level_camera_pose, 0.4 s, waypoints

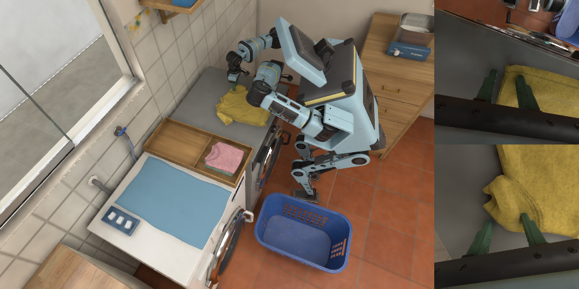R 6 1158 1254, 0 100 1, -34 1 -94, 50. L 228 1157 1152, 1 100 0, -35 0 -94, 34. Base. Camera 2023, -8 82 57, 100 10 0
R502789563500600501466501406050 L557789538501600500465500406034 B500500500

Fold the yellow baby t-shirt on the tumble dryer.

R502790563 L557790538500600501465501406034
